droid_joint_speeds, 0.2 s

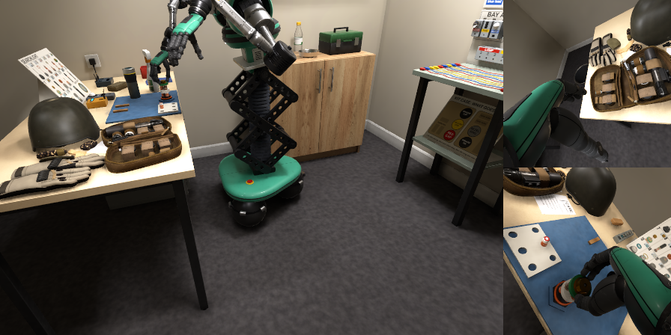R joints 117 31 -126 119 49 -44 81, 459 -7 864, 1 1 -100, 88 48 1, 32, tips 15 23 125, 23 70 126, 7 70 124, -10 40 66, -21 39 59. L joints -13 54 57 133 54 -105 33, 346 478 1032, 0 1 -100, -85 -53 -1, 96, tips 15 12 123, 21 -106 124, 4 -106 125, -12 -107 122, -28 -104 102. Torso joints 231. Base. Camera 388 1541 1207, -19 -84 -51, -97 25 -5

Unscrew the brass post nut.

[0.05, 0.02, 0.03, 0.06, 0.05, -0.04, -0.01, 0.66, 0.000, 0.000, 0.000, 0.000, 0.000, 0.000, 0.000, 0.000, 0.000, 0.000, 0.000, 0.000, 0.000, 0.000, 0.000, 0.00, -0.01, 0.01, 0.01, 0.00, -0.01, -0.01, 0.00, 0.000, 0.000, 0.000, 0.000, 0.000, 0.000, 0.000, 0.000, 0.000, 0.000, 0.000, 0.000, 0.000, 0.000, 0.000, 0.000, 0.000, 0.000, 0.00]
